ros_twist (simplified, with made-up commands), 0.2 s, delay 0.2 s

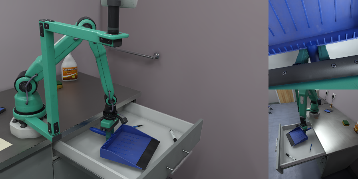R 286 -208 50, 0 0 -100, -94 -33 0, 22. Camera -476 -976 758, 71 59 -38, 65 -76 5

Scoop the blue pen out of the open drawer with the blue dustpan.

twist: {linear: {x: -0.033, y: 0.008, z: 0.004}, angular: {x: -0.03, y: -0.03, z: 0.69}}
gripper: {position: 0.000}
